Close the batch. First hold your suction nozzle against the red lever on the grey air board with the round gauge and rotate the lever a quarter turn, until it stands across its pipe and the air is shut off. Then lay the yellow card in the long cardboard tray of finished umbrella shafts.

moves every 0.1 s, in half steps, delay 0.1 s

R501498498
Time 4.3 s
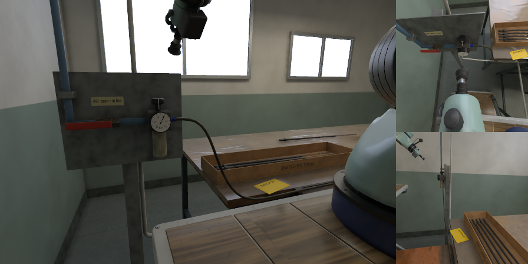C512 R485484351467568565586493550040e568390299

R494500498502498497500
R485502497503492492500
R475502497505488486500
R466502496508484481500
R459504496510480478500
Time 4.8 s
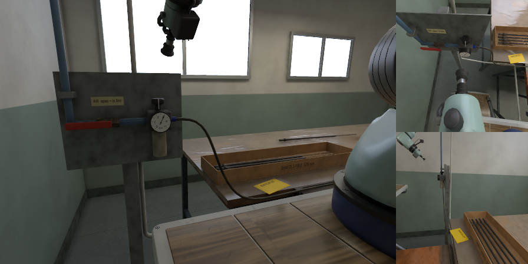C512 R481485351468568565582485556040e565390301

R455504498512478476500
R455506498510478475500
R455506498510478475500
R456504501510476475500
R457504502510476475500
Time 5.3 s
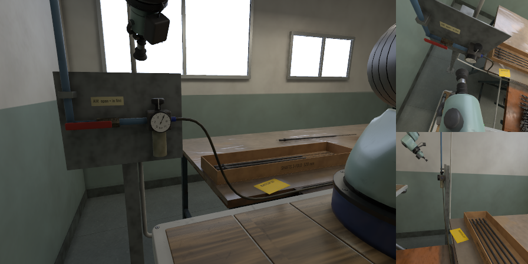C512 R468486351470569566562461568040e551390307

R457504502510478475500
R456504503510478475500
R457506506510478475500
R460506508510476475500
R460504508508476474500
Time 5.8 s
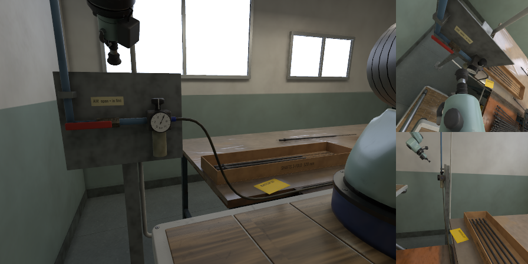C512 R456488352473570566534442574040e539392312

R460504511508478474500
R461504514510478475500
R461504514509476477500
R461504514507476476500
R461506517508478474500
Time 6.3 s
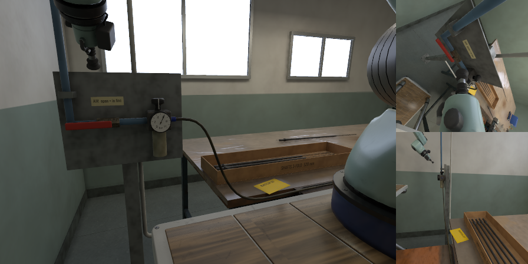C512 R444490356475570566501432573040e528395317

R464504516509478477500
R465502515508480479500
R472502512505484482500
R481502509505488486500
R489500505503492492500
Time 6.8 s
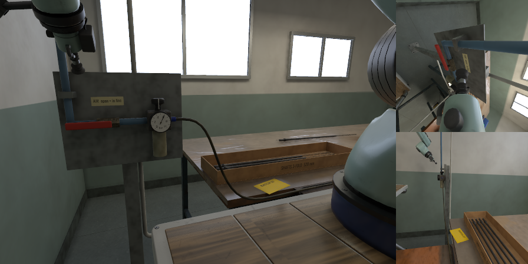C512 R434492361478571567474430566040e519399323

hold
hold
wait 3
R502496497
hold
hold
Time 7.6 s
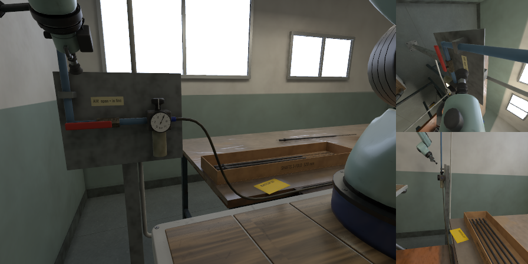C512 R433491361477571567471430565040e518400323

R501500498
R497514500
R492532501
R488546504
R485552507
R484556506
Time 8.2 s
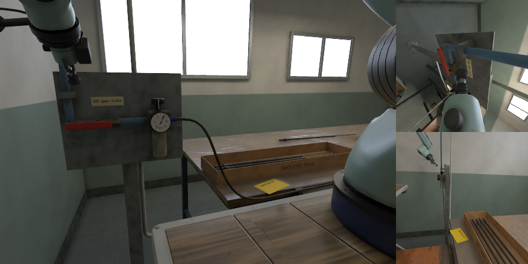C512 R431498362477571567471430565040e513403325

R484556506
R484554506
R488552506
R494546505
R497542505e470522498
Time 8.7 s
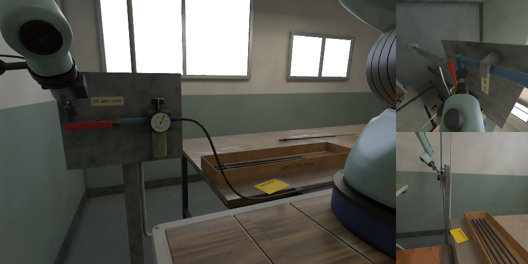C512 R427514364478571567471430565040e500411328

R500540503
R504542501
R510548507501500498500
R518552510
R527554517
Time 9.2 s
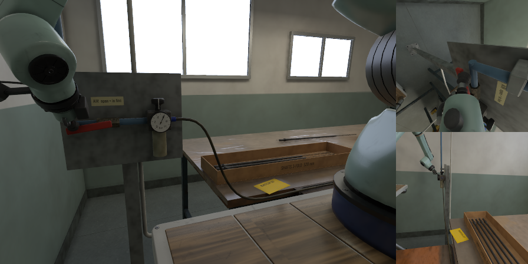C512 R426524364477571567470429564040e494416328

R537548521
R543542525
R547538528
R550532530
R551524531
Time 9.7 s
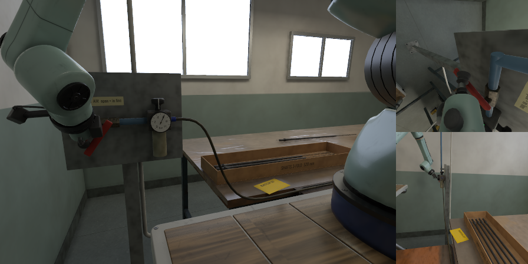C512 R432534365477571567470429564040e490419328

R545516529
R538510526
R528506522
hold
hold
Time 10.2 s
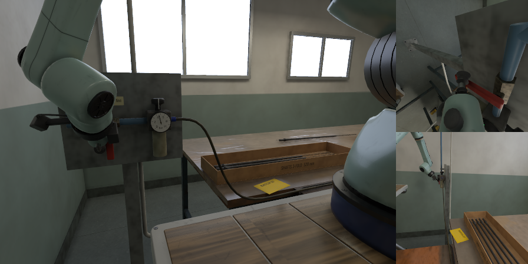C512 R439537368477571567470429564040e491419328

R518504520
hold
hold
hold
hold
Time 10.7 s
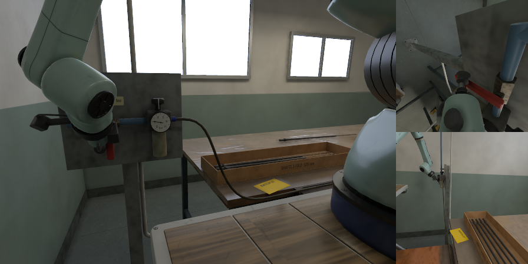C512 R439537368478571567470429564040e491419329

hold
hold
hold
hold
R504500505
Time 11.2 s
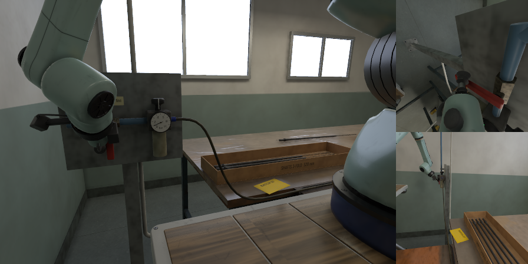C512 R439537368478571567470429564040e491419329

R490494490499500502500
R494484474495494504500
R509474460489488505500
R526478462483480507500
R542490468479474509500
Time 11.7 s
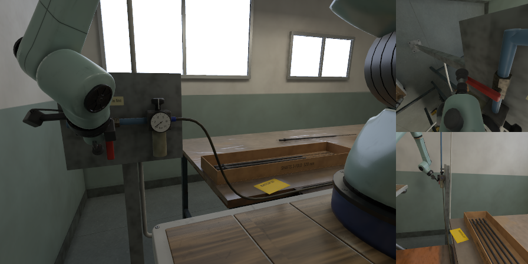C512 R439534363474573563469432566040e494416327

R563504473475474504500
R581516479472476498500
R596524489476480493500
R602526498479484488500
R604526509483488486500
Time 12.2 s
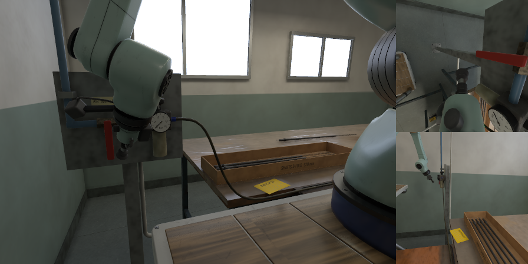C512 R458537357462584538454447571040e506408331

R603524516486490485500
R600524524489492485500
R600522531493496485500
R598520537496498485500
R595518542499498484500
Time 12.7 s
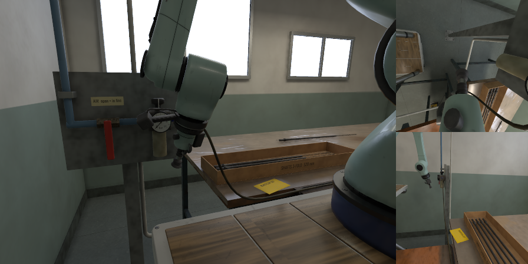C512 R486544363471593524441463572040e516407343

R593518545502498487500
R594518547504498488500
R592518550504498488500
R591516552505500486500
R589518555506500487500
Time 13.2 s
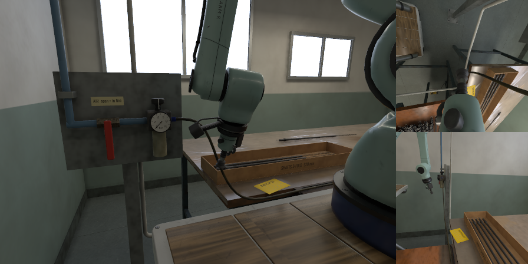C512 R512549377483596524435471570040e525410356

R586520555508498489500
R584524559510498490500
R580526561509498491500
R577530564507498490500
R572534568507500493500
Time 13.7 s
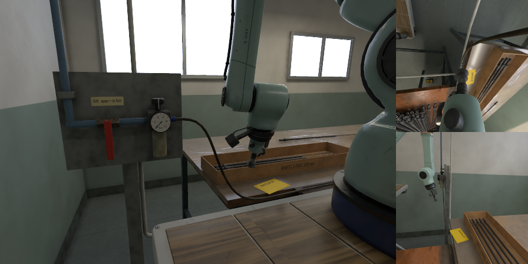C512 R538557396493595531431473567040e537418373

R565538570506500495500
R560540571503500495500
R556544573501502496500
R553548574500504497500
R549548576497504498500
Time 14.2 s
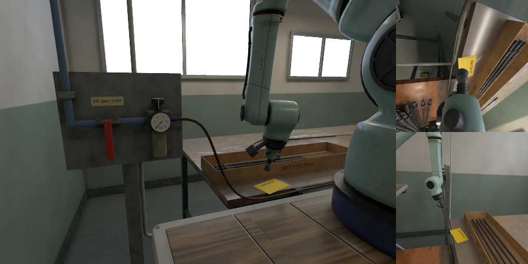C512 R553568414497594533430474567040e545429385

R545548575495506497500
R540544572494506498500
R535538566491506499500
R528530551494504498500
R518520534496502499500
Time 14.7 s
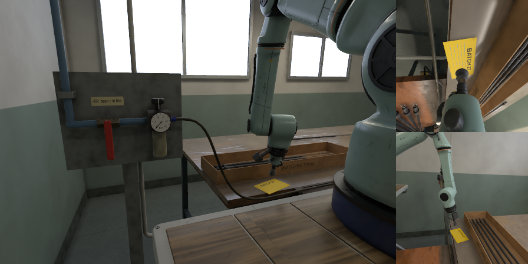C512 R565581435501596527433480572040e549445396

R509508516
hold
hold
hold
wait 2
R498498499
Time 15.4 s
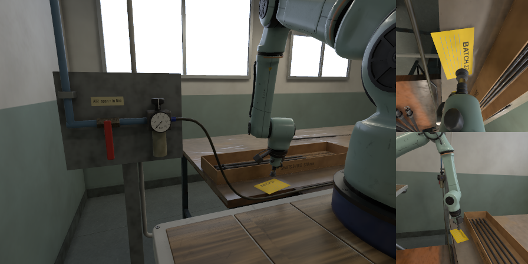C512 R567584440501597525434482573040e550449398

hold
R498496499
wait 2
R500516497496502499460
R501534496493502500500
R499542494493500500500
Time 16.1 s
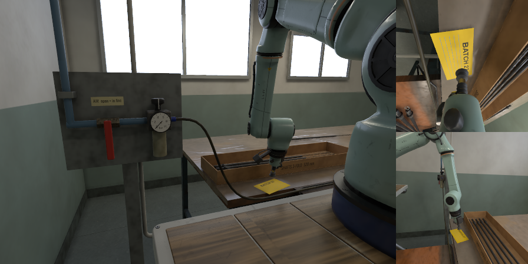C512 R567586440502597524434483573040e549450399

R500540497494498501500
R500532497
R500520497
R500510497
hold
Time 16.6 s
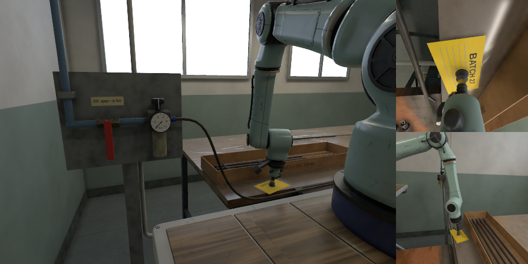C512 R567595440501598520434486574000e549459402

hold
hold
R499482502504504501500
R497464508509506501500
R495444518515510503500
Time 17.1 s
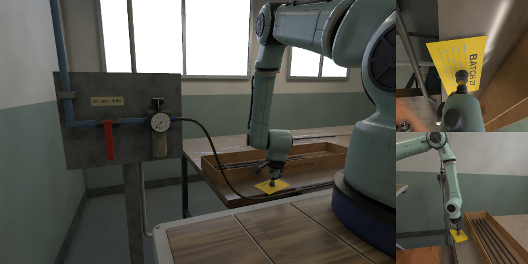C512 R567595440501598521435485574000e550458402

R493430527518512503500
R489422544517514504500
R484422557514516505500
R483430569510518507500
R481442579507516507500
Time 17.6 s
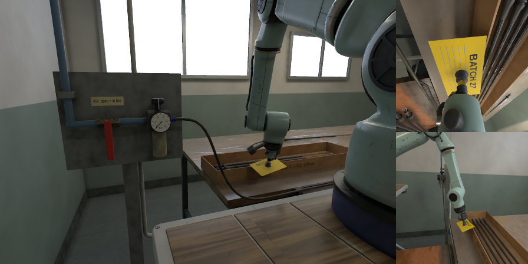C512 R564576450501594534445472579000e548446396

R482464585500512507500
R478486590495510507500
R482512585492506504500e490560528
R486530573490500500500
R490532552491498499500
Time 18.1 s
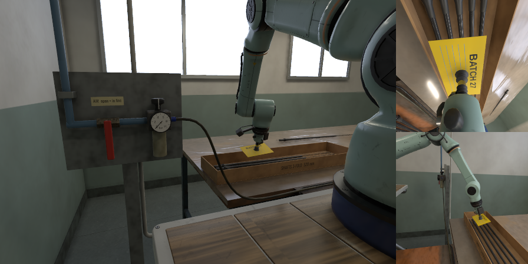C512 R559570474499595532456471585000e542453399

R493526534493498500500
R496514517
hold
hold
hold
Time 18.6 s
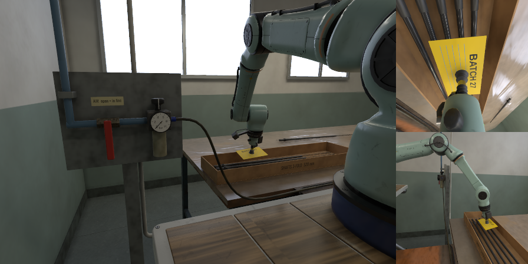C512 R557576483499596527455476586000e542464403

R501512498496500499500
R501528498493500500500
R502540497493500500500
R501544496493500500500
R500542497496500499500
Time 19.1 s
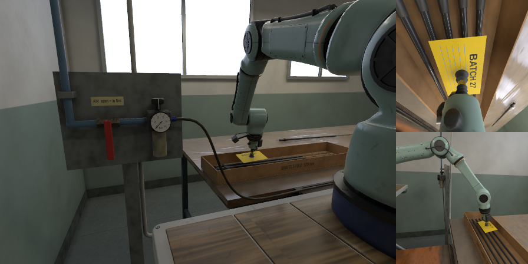C512 R557582483499597523455480587000e542470405

R501534498
R501524498500500500500
R500516497
R500508497
hold
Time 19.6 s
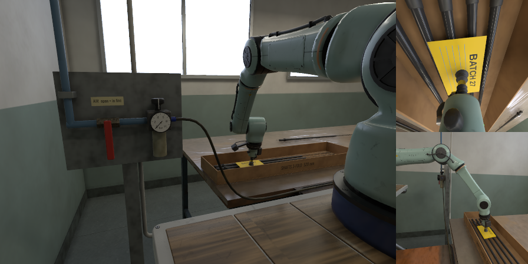C512 R557591483500598520455482587000e542478406

hold
R501500498500500500530
hold
hold
hold
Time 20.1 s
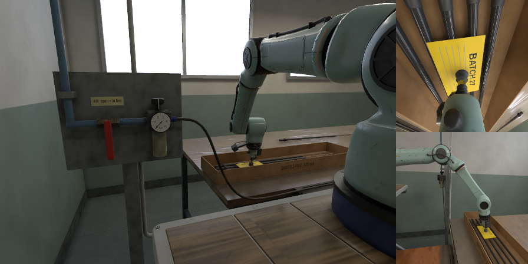C512 R557591483500598519455483588040e542479406

hold
hold
R500490497
R500476497
R501456496503500500500
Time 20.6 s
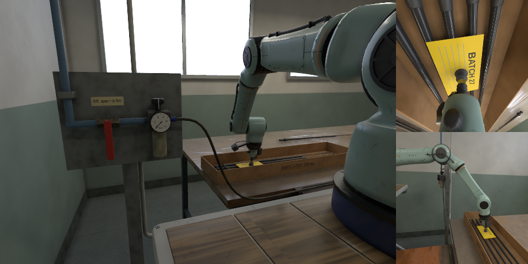C512 R557590483500598520455482588040e542478406

R501436491504500501500
R500426483507500500500
R498418474513500499500
R496420471516500499500
R498428472514500500500
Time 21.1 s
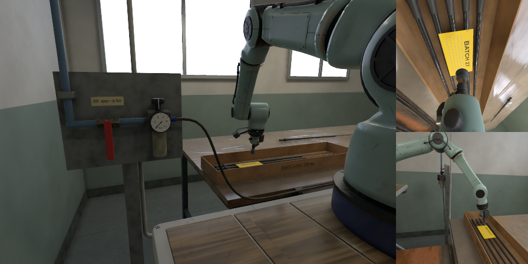C512 R557571479500596528455475586040e541460402

R500444476512500501500
R501458481510500500500
R500474490
R499488494
R500496497
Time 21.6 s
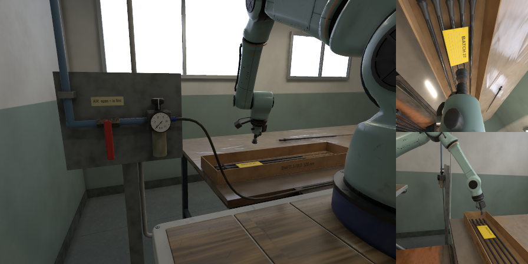C512 R557560474500593536455468583040e540445395

hold
hold
hold
hold
hold
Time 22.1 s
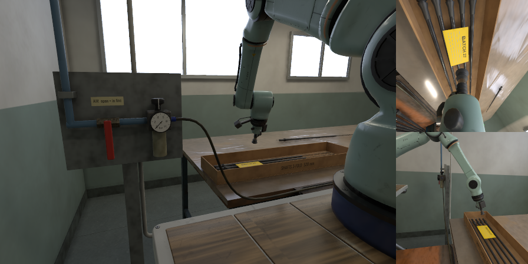C512 R557560474500593536455468583040e540445395

hold
hold
hold
hold
hold
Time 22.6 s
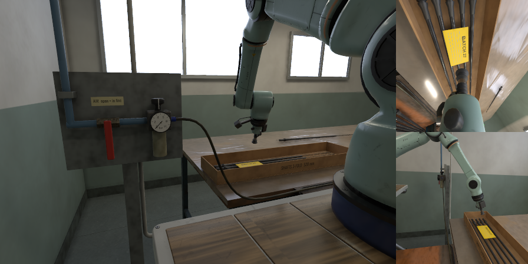C512 R557560474500593536455468583040e540445395

done
